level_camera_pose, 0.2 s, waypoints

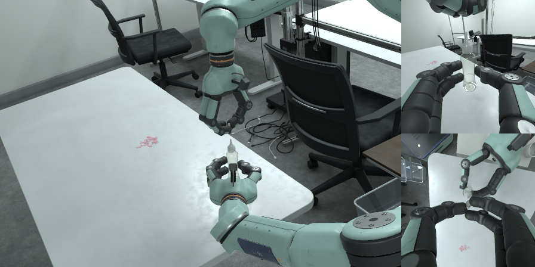R -21 589 986, -5 100 -8, -81 -9 -58, 0, tips 0 -13 157, 15 11 160, -15 4 158. L -22 692 963, 3 13 99, 100 5 -3, 22, tips 0 24 175, 15 -21 177, -15 -20 177. Camera 831, -8 51 85, 99 15 0
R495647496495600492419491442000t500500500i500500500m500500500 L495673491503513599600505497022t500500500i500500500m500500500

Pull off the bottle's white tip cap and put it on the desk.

R495647497t500502499i500496499m500499500 L495673491503513599600505497007t500481492i500518493m500516494
